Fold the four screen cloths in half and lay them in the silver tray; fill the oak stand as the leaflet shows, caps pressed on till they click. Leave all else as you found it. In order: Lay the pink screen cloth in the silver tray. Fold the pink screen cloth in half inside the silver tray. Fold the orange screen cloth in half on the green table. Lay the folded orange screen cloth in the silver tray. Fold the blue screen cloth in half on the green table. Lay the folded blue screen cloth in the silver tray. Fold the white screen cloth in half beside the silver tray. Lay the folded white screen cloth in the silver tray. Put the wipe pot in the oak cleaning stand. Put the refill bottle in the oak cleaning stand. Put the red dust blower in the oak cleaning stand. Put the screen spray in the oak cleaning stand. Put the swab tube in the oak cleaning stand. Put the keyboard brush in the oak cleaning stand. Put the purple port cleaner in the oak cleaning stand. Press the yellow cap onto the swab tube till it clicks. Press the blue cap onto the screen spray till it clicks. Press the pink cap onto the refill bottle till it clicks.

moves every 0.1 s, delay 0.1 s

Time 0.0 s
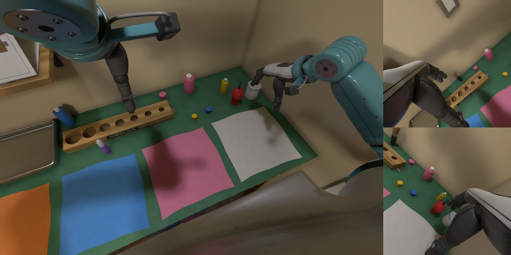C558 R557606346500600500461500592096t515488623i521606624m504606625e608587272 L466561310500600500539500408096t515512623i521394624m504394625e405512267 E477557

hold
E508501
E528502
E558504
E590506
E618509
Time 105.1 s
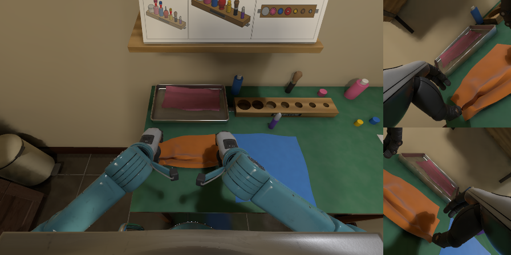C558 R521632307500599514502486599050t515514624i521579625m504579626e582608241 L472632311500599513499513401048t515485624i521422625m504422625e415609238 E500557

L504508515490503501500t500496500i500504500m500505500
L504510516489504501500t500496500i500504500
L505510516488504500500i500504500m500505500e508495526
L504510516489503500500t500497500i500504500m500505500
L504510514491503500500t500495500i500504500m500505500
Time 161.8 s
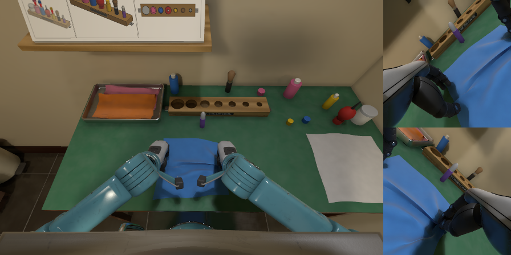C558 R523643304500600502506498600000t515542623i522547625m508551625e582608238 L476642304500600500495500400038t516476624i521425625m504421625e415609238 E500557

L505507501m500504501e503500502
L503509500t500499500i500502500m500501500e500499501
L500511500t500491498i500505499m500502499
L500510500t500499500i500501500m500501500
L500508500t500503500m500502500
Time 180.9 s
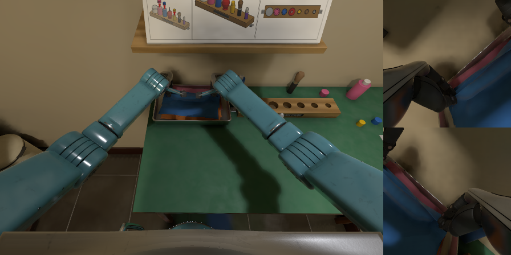C558 R522638378500599517501483599000t515542623i522546624m508551625e560590284 L476638379500599517498517401000t515465624i521452625m508452624e438589284 E500557

R500487491502500500500 L500487491503500500500e489506494
R500486490502500500500 L500486490503500500500
R500486490503500500500 L500487490502500500500
R500486490503500500500 L500486490502500500500
R500487489503500500500e510504494 L500486489503500500500
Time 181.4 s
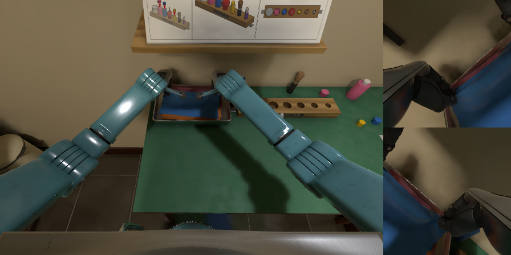C558 R522631373500598522501478598000t515542623i522546624m508551625e565593280 L476631375500598521498521402000t515465624i521452625m508452624e433592281 E500557

R500487487504500500500e511504493 L499487487504500500500
R500486486504500500500e510506491 L500486486504500500500
R500486485504500500500e508507490 L500486485504500500500
R500486484504501500500e508507490 L500487484505500500500
R500488483504501500500 L499488483505500500500
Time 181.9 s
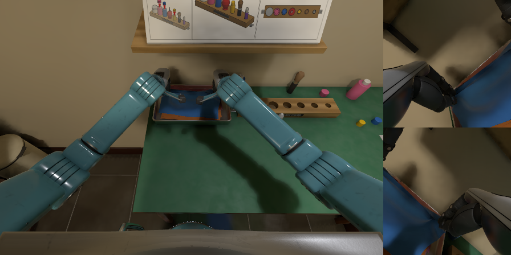C558 R522623366500596529501471596000t515542623i522546624m508551625e570596275 L475623367501596529498529404000t515465624i521452625m508452624e428596276 E500557

R500491482504500499500 L500491482504500500500
R500495482503500499500 L500494482503500500500
R500498482502500500500 L499498482
R500501482502500500500 L499501481501500500500
R499503480 L500503481
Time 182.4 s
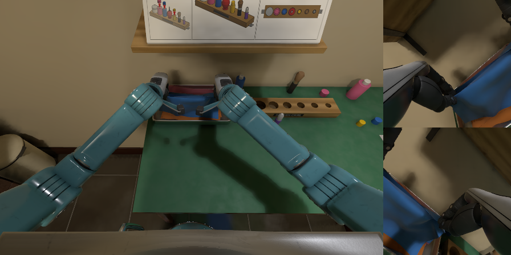C558 R522620356500594535502465594000t515542623i522546624m508551625e574600269 L475620358501594534498535406000t515465624i521452625m508452624e424600269 E500557

R499504479501500500500 L500504480501500500500
R500505479501500500500 L500505479501500500500
R500506479 L500506478501500500500
R500506479501500500500e507504486 L500506479
R500507480501500500500 L500506480501500501500
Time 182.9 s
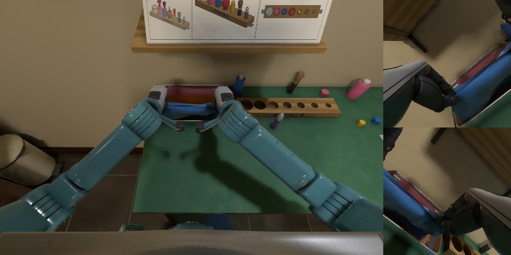C558 R522622345500593537501463593000t515542623i522546624m508551625e577603261 L475622347501593536498536407000t515465624i521452625m508452624e421604260 E500557

R500508480501500499500 L500507480502500500500e493504485
R500509480501500500500 L499509480
R499511480501500500500 L499511480501500500500
R500512480501500500500 L500512480501500500500
R500513481502500500500 L500513481501499500500
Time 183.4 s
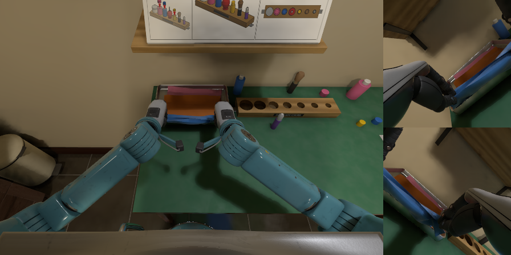C558 R521627334500592539501461592000t515542623i522546624m508551625e580606252 L475627336501592539498539408000t515465624i521452625m508452624e417607251 E500557

R500513481 L500513481501499500500
R500513482 L500513482501500501500
R500512482e504501487 L499513482
R499512483e504501488 L499512483501500500500
R500511484e503501488 L500511484
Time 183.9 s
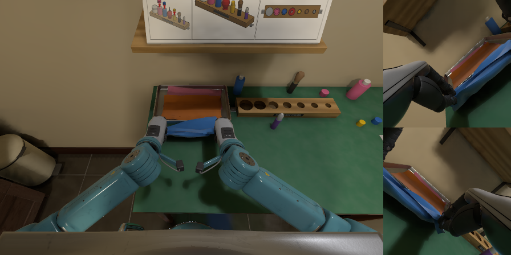C558 R521633325500592540501460592000t515542623i522546624m508551625e582608243 L474634326500592540499540408000t515465624i521452625m508452624e415608241 E500557

R500510485e503501488 L500511485
R500511485e502501488 L500511485
R500510485e502501488 L500510485
R500510486e502500489 L500509486
R500508487e502500490 L500508487
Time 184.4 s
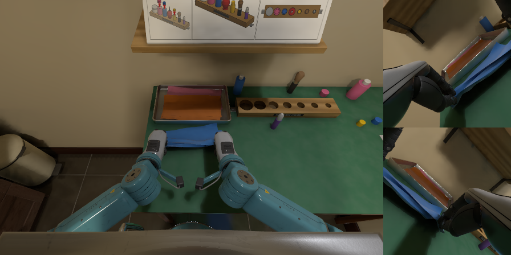C558 R521639316500592540501460592000t515542623i522546624m508551625e584608237 L475639318500591541499541409000t515465624i521452625m508452624e414609234 E500557

R500507487e502500490 L499507487
R500506486e502500490 L499506487
R500506486e502500491 L500505486499500500500
R500505487e501500492 L500505486
R500504487499500500500e501499492 L499505487499500500500
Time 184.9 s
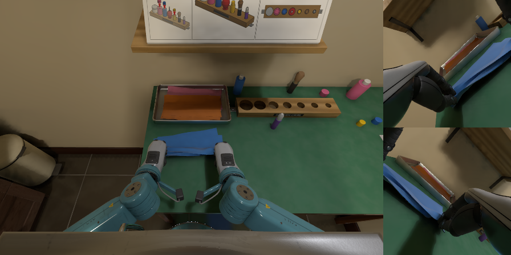C558 R521642309500592540501460592000t515542623i522546624m508551625e585608231 L475642311501592540499540408000t515465624i521452625m508452624e413608228 E500557

R500504487 L500504487499500500500
R500504487498500500500 L500504487498500500500
R500503489 L500503489
R500502491 L500503491499500500500e497499497
R500502494499500499500 L500502494
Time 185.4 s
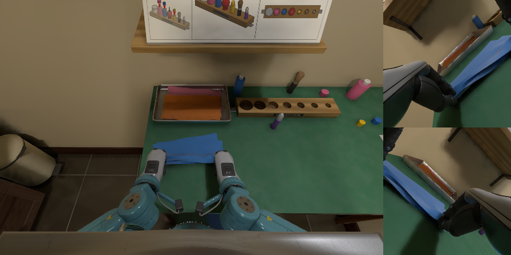C558 R521644303500592538501462592000t515542623i522546624m508551625e586608227 L474644304501592538499538408000t515465624i521452625m508452624e411608224 E500557

R500502496 L499501496499500500500
hold
hold
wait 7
Ri496478488
Rt504525488i497485492m497491495 Lt503471488i498517491m497506496
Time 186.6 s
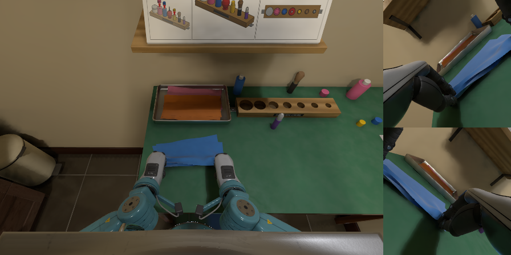C558 R521645301501593537501463593000t515542623i522546624m508551625e586608226 L474645303501593537498537407000t515465624i521452625m508452624e411607223 E500557

Rt502509496i499498498m497499498 Lt501486495i499501498m497498499
Rt501496501i500511502m498506500 Lt500498500i500491501m498491501
Rt502492502i501510501m500508501 Lt500501501i501489501m499491502
Rt502492502i500508500m499506501 Lt501502501i501491500m499492502
Ri499504500 Li500496500m500497501
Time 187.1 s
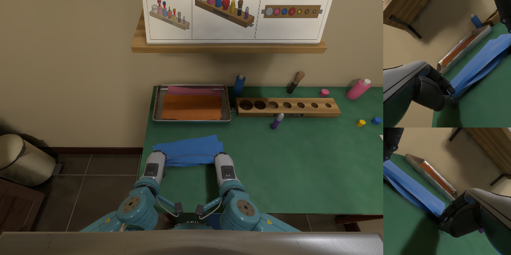C558 R521645301501593537501463593003t515538624i522556625m505557625e586608226 L474645303501593537499537407006t515464624i521443626m504443625e411607223 E500557

hold
Rt500498500i500502500m500502500 Lt500502500i500499500m500499500
Rt500496500i500504500m500504500 Lt500504500i500497500m500497500
Rt500496500
hold
Rt500498500m500501500 Lm500499500
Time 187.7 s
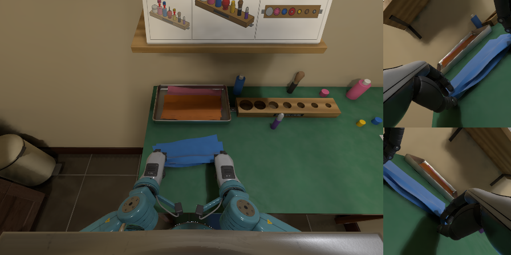C558 R521645301501593537501463593014t515532624i521561625m504561625e586608226 L474645303501593537498537407014t515468625i521438625m504439626e411607223 E500557

Rt500496500i500504500m500504500 Lt500504500i500496500m500495500
Rm500504500
hold
Lt500502500
hold
Rt500499500i500501500m500501500 Li500499500
R500499498499500501500 L500499498499500500500t500501500
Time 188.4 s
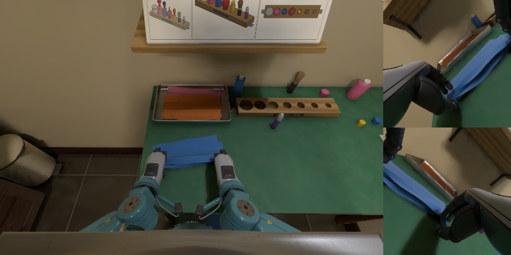C558 R521645301501593537501463593023t515528625i521566625m504566625e586608226 L474645303501593537499537407024t515473625i521434625m504433626e411607223 E500557

R500497496497500501500t500498500i500501500m500501500 L500498496498500500500t500501500i500499500m500499500
R500496494496501500500i500501500m500501500 L500496494496500500500
R500495493494500499500i500502500m500501500 L500494493494500500500t500502500i500499500m500499500
R500494493493500500500i500501500m500501500 L500494494493500500500
R500492495493500500500t501498500i500501500m500502500 L500493496493500501500i500499500m500499500
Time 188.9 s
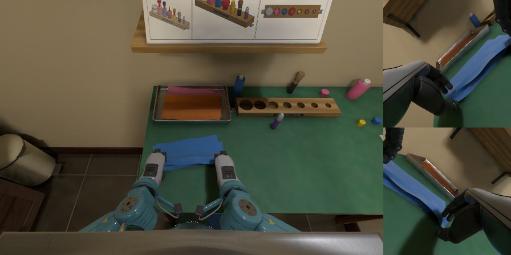C558 R521643299501595532501468595027t515526624i521568625m504568625e586608225 L474643300501595532498532405026t515474625i521433625m504432626e410607223 E500557

R500492499493500500500i500501500m500501500 L500492499493500501500i500499500
R500491503493500500500i500502500m500501500 L500491502493500500500t500501500i500498500m500498500
R500489506493500500500t500499500i500501500m500501500 L500490505493499500500
R500489507493500500500t500499500i500501500m500502500 L500488507493500500500t500502500
R500489508493500500500i500501500m500501500 L500488508493500500500i500499500
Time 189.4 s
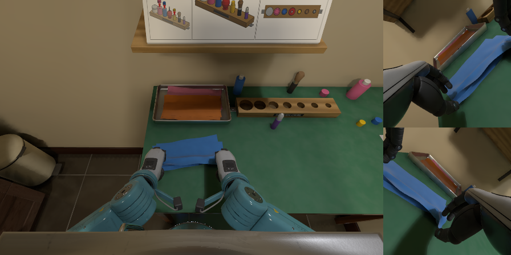C558 R521639298500598519501481598031t515524624i521570625m504569625e584609228 L474639300500598519499519402030t515475624i521430625m504430626e413608226 E500557

R500489508493500500500t500498500i500502500m500501500 L501489508493500500500i500499500m500499500
R500491506495500500500i500501500m500501500e496500514 L501492506495500500500t500501500i500499500
R500494504497500500500t500499500 L500494504497500500500
R500497502 L500497502498500500500
L500499501
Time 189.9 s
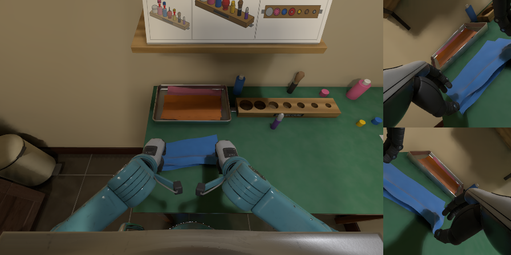C558 R521634301500600509501491600034t515522624i521571625m504571625e581609235 L474634303500600509499509400033t515477624i521429625m504429626e416609233 E500557

hold
hold
R501500504498500500500t500502500i500498500m500498500
R503501508496500500500t500505499i500497499
R505501512494500500500t500502500i500498500m500498500
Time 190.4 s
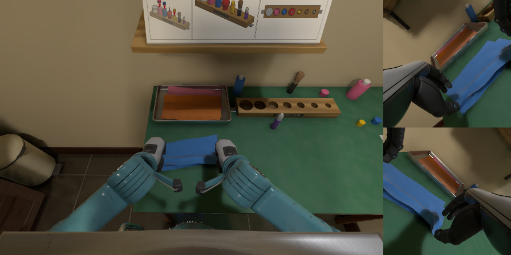C558 R521634302500600508502492600033t515523624i521571625m504571625e581609236 L474634303500600508498508400033t515477624i521429625m504429626e416609234 E500557

R507501513493500500500t500503500i500498500
R507501515493500500500t501513497i499491498m500496499
R506501517493500500500t500503500i500496500m500495500
R505504519493500500500t500507498i500496499m500497499
R504506520493500501500t501516495i500490497m500494498
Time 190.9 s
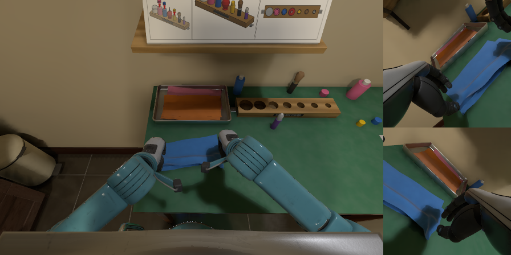C558 R524635309500600496502504600017t516533623i521563624m504566625e579608244 L474634303500600508498508400033t515477624i521429625m504429626e416609234 E500557

R504509521494500500500t500499500i500500501m500499500
R504512522494500500500t500503500i500497500m500498500
R503513519495500500500t499488504i500506502m500502502
R502512514497500500500
R501512507
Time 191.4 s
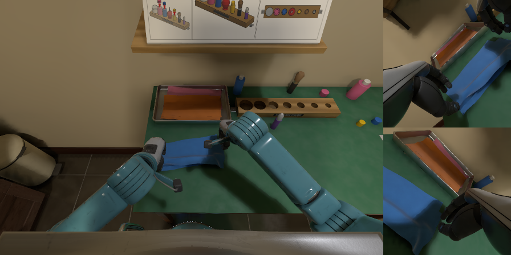C558 R526640319500599484502516599010t516536623i521560624m504563625e576607253 L474634303500600508498508400033t515477624i521429625m504429626e416609234 E500557

R501512503
R501511501
R500510501
R500509501
R500506501
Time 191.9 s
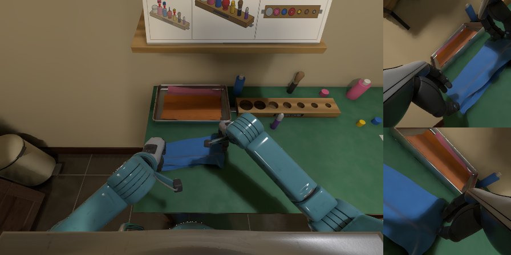C558 R527646321500599483501517599020t515529625i521564625m504564626e576607253 L474634303500600508498508400033t515477624i521429625m504429626e416609234 E500557

R500503500
R500502500
R500502501i500502501
R500501502499500500500i501503501
R500501505
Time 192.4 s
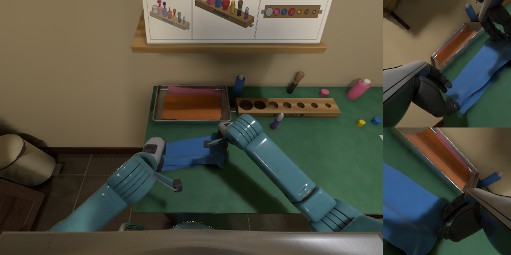C558 R527647322500599483501517599019t515529625i521561625m504564626e576607253 L474634303500600508498508400033t515477624i521429625m504429626e416609234 E500557

R500501508i501505501
R500501510
R500501511i500506502
R501501512
R501501513i500507502
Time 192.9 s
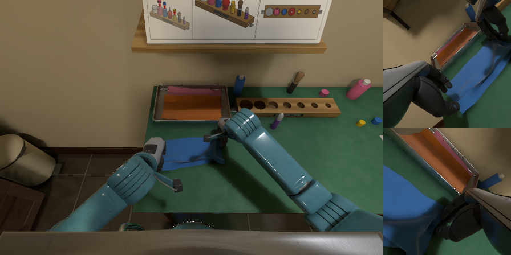C558 R527647327500598483501517598019t515529625i521562625m504564626e574606256 L474634303500600509498509400033t515477624i521429625m504429626e416609234 E500557

R501502513i500507501e500496510
R501502512
R501501511i500508501
R500501509i500509502
R500501507
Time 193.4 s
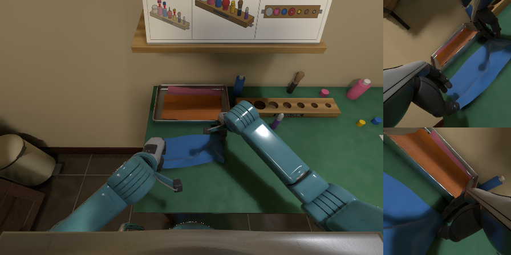C558 R527647333500598483501517598020t515529625i521563625m504564626e573605261 L474634303500600509498509400033t515477624i521429625m504429626e416609234 E500557

R501501505
Ri501508502
Rm500502500
R500497501501500500500i501508501
R500492499502500500500t500499500i501509501m500503500
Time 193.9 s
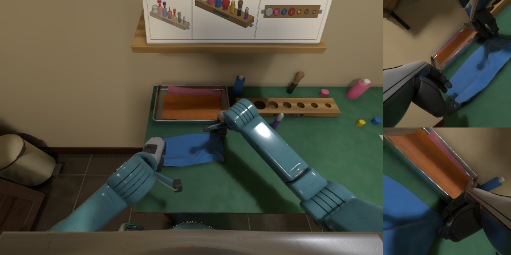C558 R527647334500599483501517599020t515529625i521565626m504563625e573604262 L474634303500600509498509400033t515477624i521429625m504429626e416609234 E500557

R500487497503500500500i500503500m500502500
R499485494504500500500i500497499
R499488492504500500500t500499500i500495499
R498491489504500500500i500496499m500501500
R497492485504500500500t500499500
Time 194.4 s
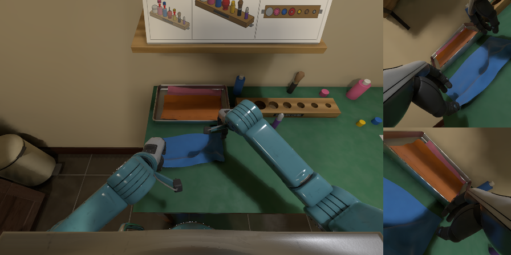C558 R527641331500599489501511599024t515528625i522568626m504566625e574605259 L474634303500600508498508400033t515477624i521429625m504429626e416609234 E500557

R497493481504500500500t500498500i499500500m500501500
R496494478504500500500m500501500
R495495476504500500500i500501500m500501500
R495495475504500500500m500501500
R495495474504500499500t500499500i500501500m500502500
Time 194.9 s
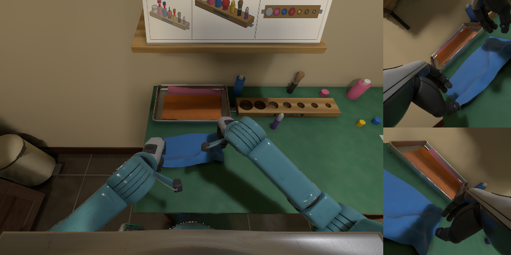C558 R524637320499600498501502600027t515526625i521568625m504568625e577607251 L474634303500600508498508400033t515477624i521429625m504429626e416609234 E500557

R496496475503500499500i500501500m500501500
R496496477503500500500t500498500i500502500m500501500e505502485
R496497480503500500500m500501500e505501487
R497498483502500500500t501498500m500502500
R498499487501500500500m500501500
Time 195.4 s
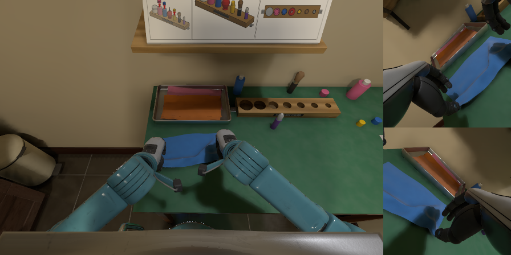C558 R522635309500600504501496600031t514524625i521570625m504569625e579609242 L474634303500600508498508400033t515477624i521429625m504429626e416609234 E500557

R498499492501500500500
R499500496
hold
hold
hold
R500502504499498500500i500501500 L500503501499498500500
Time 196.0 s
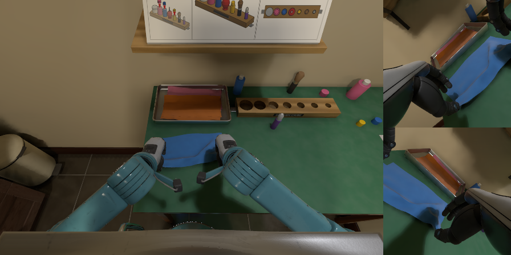C558 R522635305500600505501495600032t515523625i521570625m504570625e579609239 L474634303500600508498508400033t515477624i521429625m504429626e416609234 E500557

R500506507498496500500t500499500m500501500 L501507502497496500500
R500509510497494500500 L501510503496494500500
R500510511497493500500i500501500 L501511504495493500500
R500510509498494500500 L501511503496494500500
R500511506498496500500 L501512502497495500500
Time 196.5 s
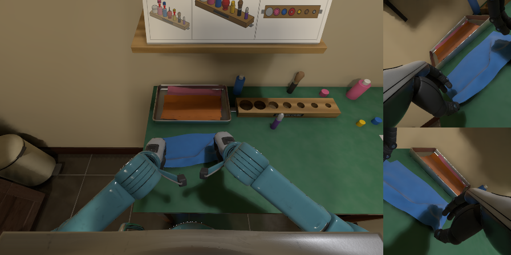C558 R521638309500600502493498600034t515523625i521571625m504571625e581608242 L475638304500600503506503400033t515477624i521429625m504429626e420611234 E500557

R499510503499498500500 L500512501
R500510501500499500500 L500511500e497500500
R500511500 L500510500
R500511500 L500509500
R500508500 L500508500
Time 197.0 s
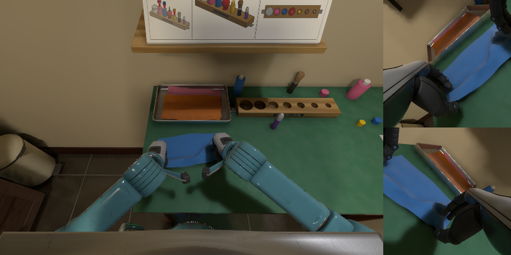C558 R522644311500600500489500599034t515523625i521571625m504571625e582608242 L475644304500600500511500401033t515477624i521429625m504429626e422611234 E500557

R500505500 L500506500
R500503500
hold
hold
Rt500504500i500498500m500497500 Lt501497500i500503500m500504500
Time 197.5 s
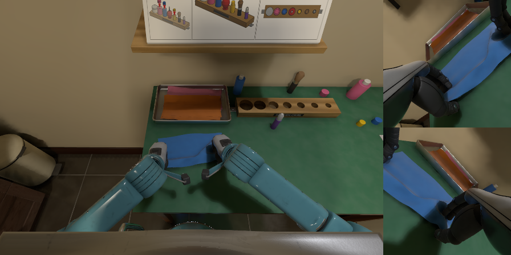C558 R521646311500600500489500599034t515523625i521571625m504571625e582608242 L475646304500600500511500401033t515477624i521429625m504429626e421611234 E500557

Rt500506500i500495500m500495500 Lt501494500i500505500m500506499
Rt500506500m500495500 Li500505500m500506499
Rt500505500i500495500m500495500 Lt500495500i500505500m500506500
Rt500505500i500495500m500495500 Lt500496500i500505500m500505500
Rt500504500i500495500m500495500 Lt500496500i500505500m500505500
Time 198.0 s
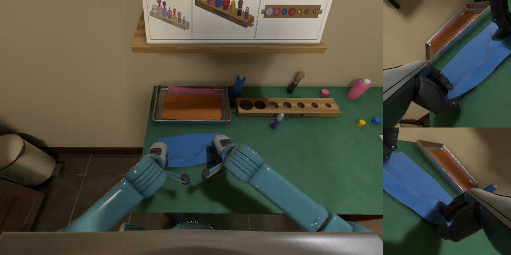C558 R521646311500600500489500599021t515530625i521566625m504565626e582608242 L475646304500600500511500401019t515471624i521435625m504437625e421611234 E500557

Rt500505500i500495500m500494500 Lt500496500i500505500m500505500
Rt500505500i500495500m500494500 Lt500496500i500506500m500505500
Rt500505500i500495500m500494500 Lt500495500i500506500m500505500
Rt500505500i500495500m500494500 Lt499495500i500506500m500505500
Rt499505500i500494500m500494500 Lt499495500i500506500m500505500
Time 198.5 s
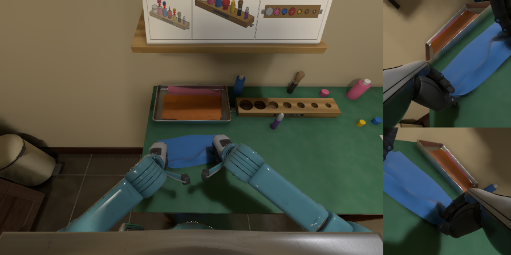C558 R521646311500600500489500599005t516537625i521558626m504556626e582608242 L475646304500600500511500401005t516464625i521444626m504445625e421611234 E500557

Rt499506500i500494500m500494500 Lt500495500i500506500m500505500
Rt500507499i500494499m500494499 Lt500495500i500507499m500506500
Rt500508499i500493498m500494499 Lt500493499m500506499
Rt500510497i499493498m500495498 Lt500494499m500502499
Rt502524490i498484493m501490494 Lt502481493i498512495m501506496
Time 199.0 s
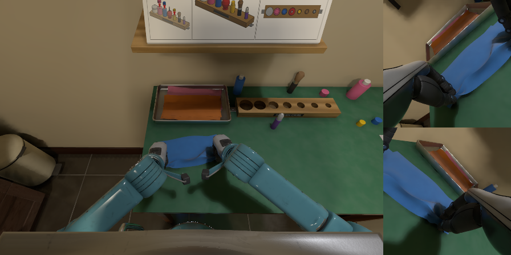C558 R521646311500600500489500599000t516538626i522554626m504551627e582608242 L475646304500600500511500401000t515462626i522449626m504450627e421611234 E500557

Rt504537481i497475488m502486491 Lt504469486i497520491m501511494
Rt505541478i497473486m502485491 Lt505461479i496526486m501515491
Rt505540479
hold
hold
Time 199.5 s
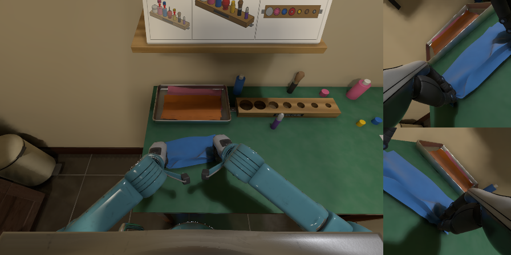C558 R521646311500600500489500599000t515539626i522553626m503551627e582608242 L475646304500600500511500401000t516460625i522451625m505453624e421611234 E500557

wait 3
R500496501 L500498501
R500491502501501500500 L500494502501501500500
R500487502502501500500 L500489504
R500485502502501500500 L499485505502501500500m500507496
R500484503502501500500 L500482506503501500500
